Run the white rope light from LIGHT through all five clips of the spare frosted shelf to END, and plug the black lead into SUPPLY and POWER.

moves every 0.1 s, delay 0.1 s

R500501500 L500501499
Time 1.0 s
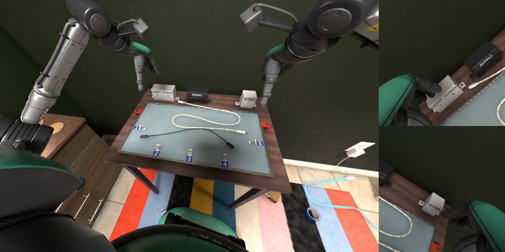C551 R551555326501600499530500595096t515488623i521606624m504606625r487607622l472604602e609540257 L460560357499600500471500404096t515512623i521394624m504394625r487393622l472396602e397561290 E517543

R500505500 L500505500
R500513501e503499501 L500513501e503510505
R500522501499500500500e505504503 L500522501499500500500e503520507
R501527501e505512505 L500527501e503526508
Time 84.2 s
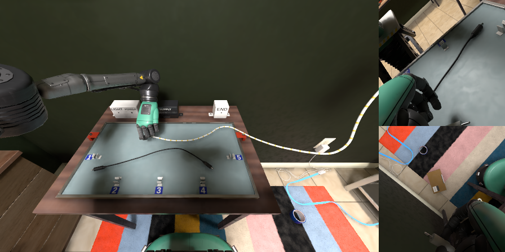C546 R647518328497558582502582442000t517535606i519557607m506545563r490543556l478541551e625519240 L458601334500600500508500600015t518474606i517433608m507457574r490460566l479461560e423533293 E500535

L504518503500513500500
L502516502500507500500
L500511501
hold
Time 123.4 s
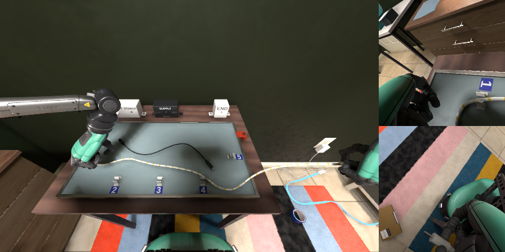C546 R608585291500585553500553415000t518536606i519557607m506545563r490543556l478541551e627544210 L426597302499600500566500575021t517478607i517428607m506456574r490460566l479461559e388527267 E500535

L522505495500465499500
L521505496500466499500
L518502497501471500500
L513503497501478500500
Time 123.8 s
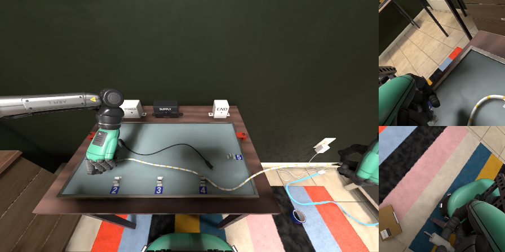C546 R608586291500585553500553415000t518536606i519557607m506545563r490543556l478541551e627545210 L435598301500600500522500598021t517478607i517428607m506456574r490460566l479461559e389529270 E500535

L507502498500487499500
hold
hold
hold
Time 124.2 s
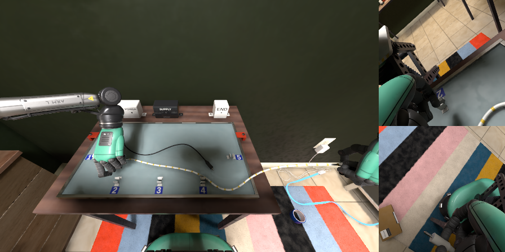C546 R608586291500585553500553415000t518536606i519557607m506545563r490543556l478541551e627545210 L439599300500600500500500600021t517478607i517428607m506456574r490460566l479461559e388530269 E500535

L505509512500495500500t501495500i501505500e507497508
L509517522500490500500e513500515
L508520522500490500500i501505500
L504519514501494500500t500498500i500505500
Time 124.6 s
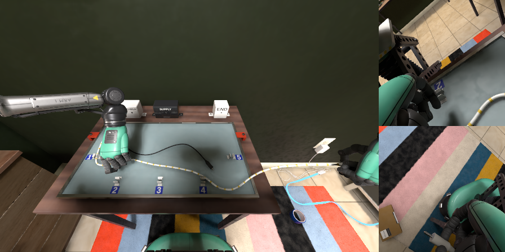C546 R608586291500585553500553415000t518536606i519557607m506545563r490543556l478541551e627545210 L441602305500600499493501600016t517475607i517432607m506456574r490460566l479461559e391530273 E500535

L501516506501497500500i500505500
L500513501t500498500i500505500
L500508500t500497500i500505500
Lt500496500i500505500
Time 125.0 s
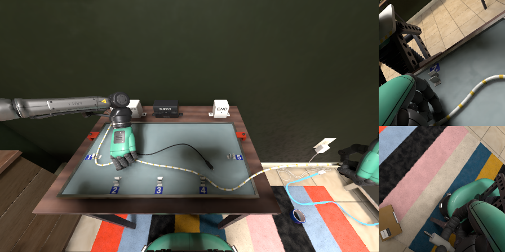C546 R608585291500585553500553415000t518536606i519557607m506545563r490543556l478541551e627545210 L442608308500600500487500599011t517472607i518437608m506456574r490460566l479461559e394533275 E500535

Lt500496500i500505500
Lt500496500i501505500
R500501500 Lt500496500i500505500
Lt500496500i500505500
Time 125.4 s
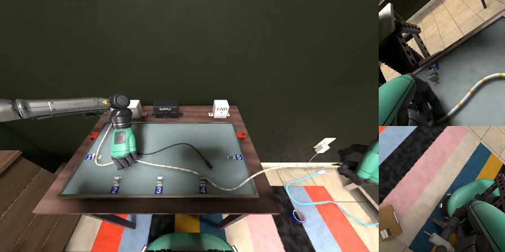C546 R608586291500585553500553415000t518536606i519557607m506545563r490543556l478541551e627545210 L442608308500600500487500599005t517469607i518442608m506456574r490460566l479461559e394533275 E500535

Lt500496500i500505500
L500501499t500496500
L500492500t500496500i501504500
L499483500i501505499
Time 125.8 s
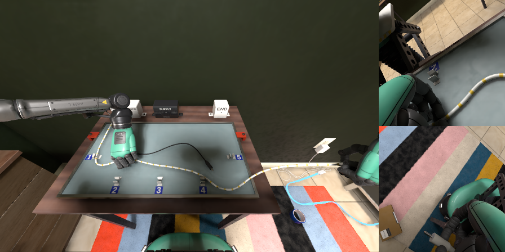C546 R608586291500585553500553415000t518536606i519557607m506545563r490543556l478541551e627545210 L442608308500600500487500599000t517465607i519447608m506456574r490460566l479461559e394533275 E500535

L499486500t500496499
L500495499t500494499
Lt501495497i501505497
Lt501487492i502512491m500500497r500500497l500499498
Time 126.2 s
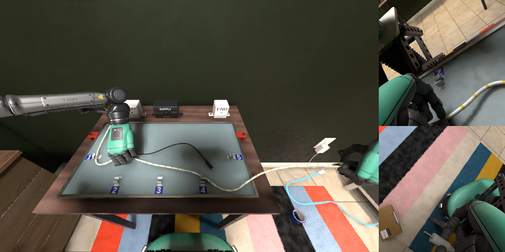C546 R608585291500585553500553415000t518536606i519557607m506545563r490543556l478541551e627545210 L442603308500600500487500599000t518464608i519448609m506456574r490460566l479461559e393531274 E500535

Lt503481487i504518486l501500497
Lt503479486i504519485m500500497r500500497l501499497
Lm500500497r500500497l501499498
Lm500500497r500500497l501500498
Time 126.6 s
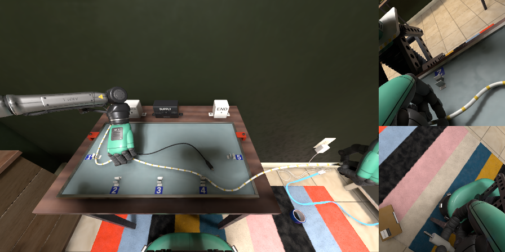C546 R608585291500585553500553415000t518536606i519557607m506545563r490543556l478541551e627545210 L442603308500600500487500599000t518463607i519449609m506456571r490460563l479461557e393531274 E500535

Lm500500497r500500497l500500498
R502501500 L499501499500501500500m500500497r500500497l500500498
R505501499 L498499497500502500500m500500497l500500498
R507501498 L496498495500503500500m500500497r500499497l500499498
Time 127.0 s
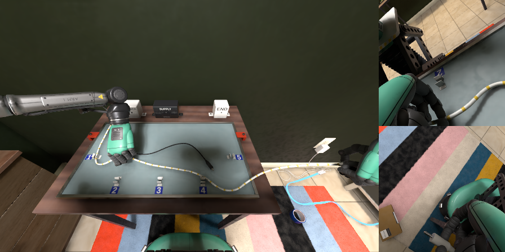C546 R609585291500585553500553415000t518536606i519557607m506545563r490543556l478541551e627545210 L442603308500600500488500599000t518463607i519449608m506456567r490460560l479460554e393531274 E500535

R507501497 L494497493500504500500m500500497l500499498
R507501497499500500500 L493496491500504500500
R507500497 L493495490500505500500m500499498r499499499l500499499
R506500497499501500500 L492496489500505500500
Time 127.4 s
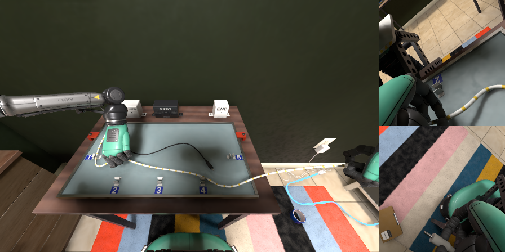C546 R611586290500585552500552415000t518536606i519557607m506545563r490543556l478541551e627545208 L440601305500600500493500600000t518462607i519449609m506456564r491459557l479459552e391530272 E500535

R505500497e500495500 L491497488500505500500r499499499
R502500498499500500500 L490498485500504500500r500498499
R498500498 L490500482499503500500
R494500499499500500500 L489502480499502500500
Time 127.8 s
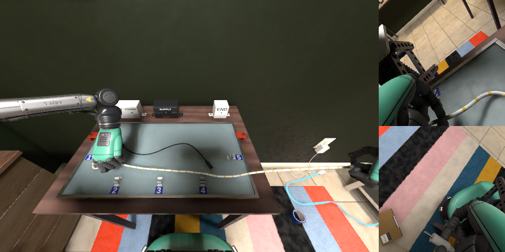C546 R613585289500586551500551414000t518536606i519557607m506545563r490543556l478541551e627544208 L436600300500600501500499600000t518462607i519449609m506455563r490458556l478458551e387530267 E500535

R491500500 L488502480500502500500
R490500500 L489502481500502500500
R491500500499500500500 L491502484
R494500500 L494502488
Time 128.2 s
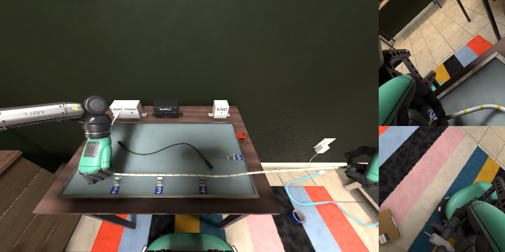C546 R610585289500586551500551414000t517536606i519557607m506545563r490543556l478541551e627544209 L432600292500600500503500600000t518462607i519449609m506455563r490457556l478458551e382531260 E500535

hold
hold
L499501501
hold
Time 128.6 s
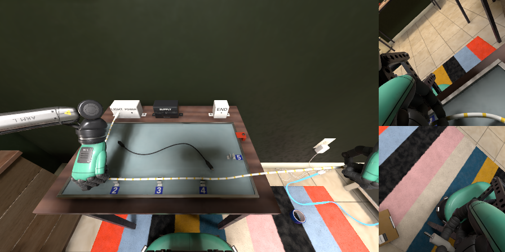C546 R609585289500587550500550413000t517536606i519557607m506545563r490543556l478541551e627543210 L431600288500600500503500600000t518462607i519449608m506455563r490457556l478458551e380532257 E500535

hold
hold
hold
hold
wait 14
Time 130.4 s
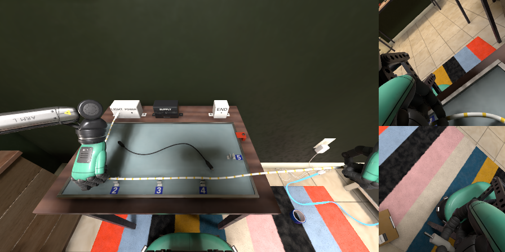C546 R609585289500587550500550413000t517536606i519557607m506545563r490543556l478541551e627543210 L430600288500600500503500600000t518462607i519449608m506455563r490457556l478458551e380532257 E500535

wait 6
Rt503516492
hold
hold
hold
R499504501 L499505501
R499507502499500500500 L499509502
R499512504498500500500 L499513504e503497505
R500515505497500500500 L500515505
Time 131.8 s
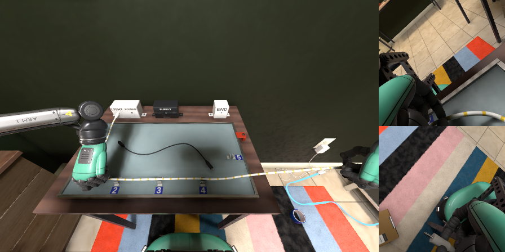C546 R608586289500587549500549413000t517536606i519557607m506545563r490543556l478541551e628543210 L430602289500600500503500600000t518462607i519449608m506455563r490457556l478458551e381532258 E500535

R501518503497500500500 L500515504
R502520501497500500500 L500513502
R502523499497500500500 L500510500
R502523500497500500500 L499507500
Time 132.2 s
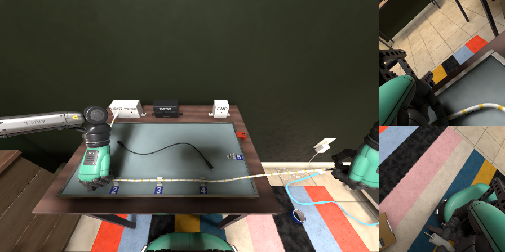C546 R609592290500589545500545411000t517536606i519557607m506545563r490543556l478541551e628541213 L430606289500600500503500600000t518462607i519449608m506455563r490457556l478458551e382532260 E500535

R502522500497500500500 L499505501
R501521500497499500500
R501519500497500501500 L500502501
R501517500497500501500
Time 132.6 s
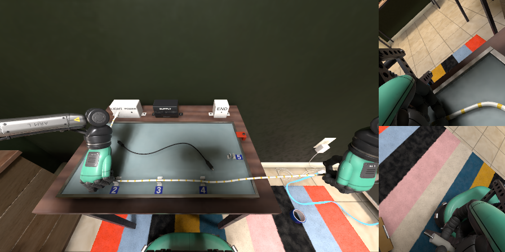C546 R609602290501591541500541409000t517536606i519557607m506545563r490543556l478541551e628540215 L430608289500600500503500600000t518462607i519449608m506455563r490457556l478458551e382532260 E500535

R501515500498500500500
R501514500498500500500
R501509500
R500504500
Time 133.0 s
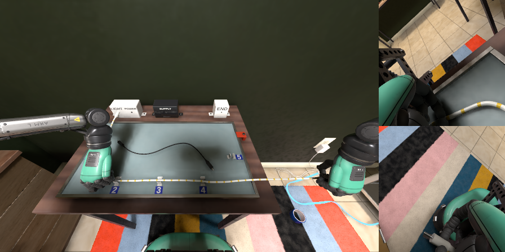C546 R610608290500593538500538407000t517536606i519557607m506545563r490543556l478541551e629540218 L430608289500600500503500600000t518462607i519449608m506455563r490457556l478458551e382532260 E500535

hold
hold
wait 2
R501501502
R502501504
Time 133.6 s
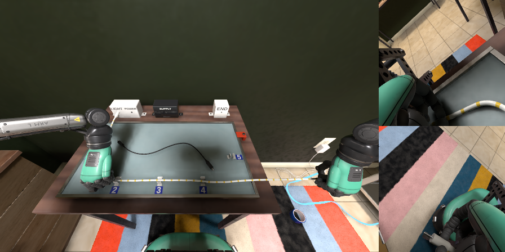C546 R610609289500593538500538407000t517536606i519557607m506545563r490543556l478541551e629540219 L430608289500600500503500600000t518462607i519449608m506455563r490457556l478458551e382532260 E500535

R502501506
R503500507
R503500506
R503501505
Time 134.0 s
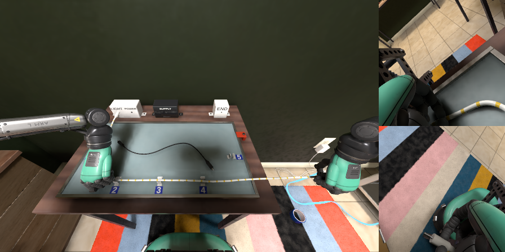C546 R610609292500593538500538407000t517536606i519557607m506545563r490543556l478541551e629539221 L430608289500600500503500600000t518462607i519449608m506455563r490457556l478458551e382532260 E500535

hold
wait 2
R501500500500500500500
hold
hold
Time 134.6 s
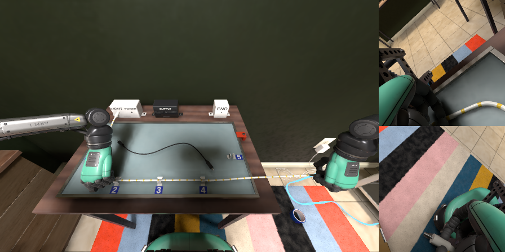C546 R610609293500593537500537407000t517536606i519557607m506545563r490543556l478541551e629539222 L430608289500600500503500600000t518462607i519449608m506455563r490457556l478458551e382532260 E500535

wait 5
Rt505516492
hold
L500501500
hold
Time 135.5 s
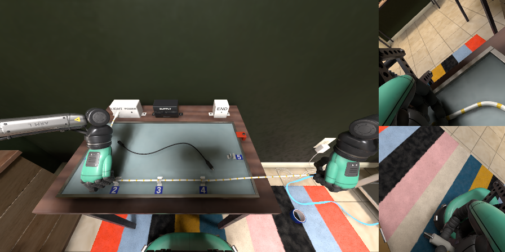C546 R610609293500593537500537407000t518536606i519557607m506545563r490543556l478541551e629539222 L431608289500600500503500600000t518462607i519449608m506455563r490457556l478458551e382532260 E500535

hold
hold
hold
R500501500 L498502501t502482488i504516487m500500501
R499501500 Lt501493494i502504494m500501504r500500503l500501501
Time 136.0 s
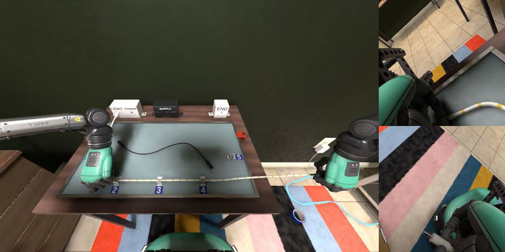C546 R610609293500593537500537407000t518535606i519557607m506545563r490543556l478541551e629539222 L431608289500600500503500600000t518462607i519449608m506455563r490457556l478458551e382532260 E500535

R498501501 Lt499509499i498487499m500502509r500504505l501502505
L498501501t499514500i497481500m500500508r500503509l501502508
Lt499517501i496480501m500500506
R498500502500499500500 L500500501t499510501i498490500m500500504
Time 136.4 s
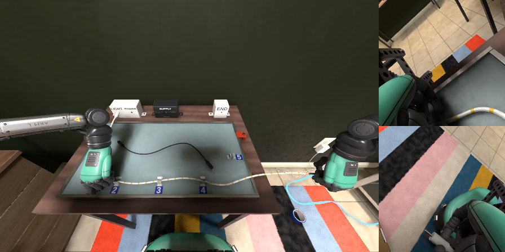C546 R610609293500593537500537407000t520535606i519556607m506545563r490543556l478541551e629539222 L430608290500600500503500600012t517472606i518434608m506456571r490460563l479461557e382532260 E500535

R493497514500496500500 L501497501t500503500r500500502
R486493529499493500500 L501493501i500501500r500500501
R480489545498490500500 L501488500
R475488554498488500500 L504484500
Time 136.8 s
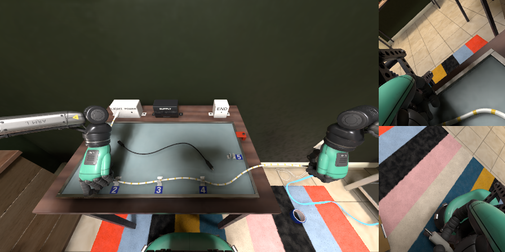C546 R606606301498593536506537407000t520535606i519556607m506545563r490543556l478541551e629537229 L430606290500600500503500600021t517478607i517428608m506457574r490460566l479460559e382532260 E500535

R470488557498485500500 L515485501500498500500
R466490556498483500500e475483560 L526488500500495500500
R461493553498481499500t500517492e469484557 L533490500500493500500
R456495549498479499500 L535492502500492500500
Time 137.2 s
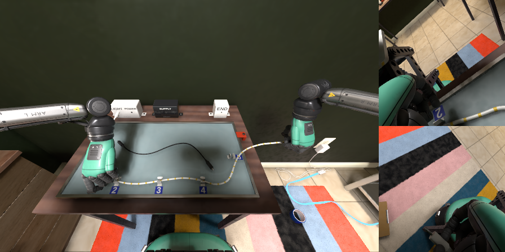C546 R594601325490594532527533410000t521535606i519556607m506545563r490543556l478541551e621532255 L438599290500600500499500600020t517478607i517429608m506457574r490460566l479460559e383530261 E500535

R451499545498478499500 L535493504500490500500
R450501542498476499500 L536494506500488500500
R451502538498473498500 L536495508500486500500
R452503532498469497500 L535496511500485499500e514493515
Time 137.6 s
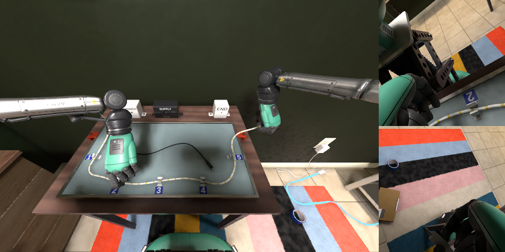C546 R574601344483596523556529422000t520535606i519557607m506545563r490543556l478541551e604530278 L453596292499600500484500599020t517478607i517429608m506457574r490460566l479460559e389528269 E500535

R454505524499465497500 L534497513500484499500e513492513
R457507518499463497500 L534497513501483500500
R460506514500462497500 L535496513501482500500
R462507511500463497500 L534497513500482499500
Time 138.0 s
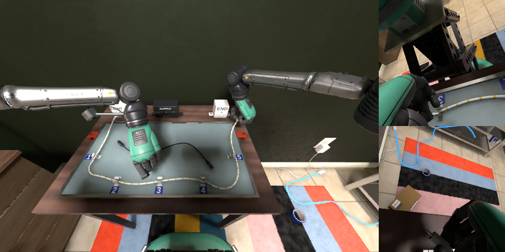C546 R554602353478597510588524459000t520535606i519557607m506545563r490543556l478541551e586531289 L468594297499600500461500592020t517478607i517429608m506457574r490460566l479460559e396526276 E500535

R467506509500468498500 L529498511500485499500
R475505507500475498500 L522499509501489500500
R486503503500486499500 L512499505501493500500
L505500502
